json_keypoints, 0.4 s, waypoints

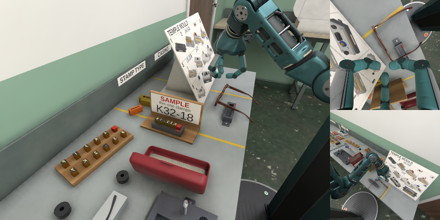R 283 -163 115, 4 -3 -100, -23 97 -4, 22, tips 0 -20 137, 16 9 137, -17 10 136. Base. Camera 362 455 395, 17 -79 -59, -98 -20 0
{"arm": {"points": [278.8, -158.9, 234.5, 287.8, -182.9, 115.4, 278.4, -142.3, 113.8], "thumb": [0.0, -19.6, 136.6], "index": [16.2, 9.4, 136.7], "middle": [-16.5, 9.5, 136.3]}, "base": [0.0, 0.0, 0.000]}

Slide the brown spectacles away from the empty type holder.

{"arm": {"points": [265.1, -183.7, 213.3, 269.8, -204.6, 93.4, 261.1, -163.4, 93.3], "thumb": [0.0, -19.8, 136.7], "index": [16.6, 9.3, 136.9], "middle": [-16.6, 9.8, 136.7]}}
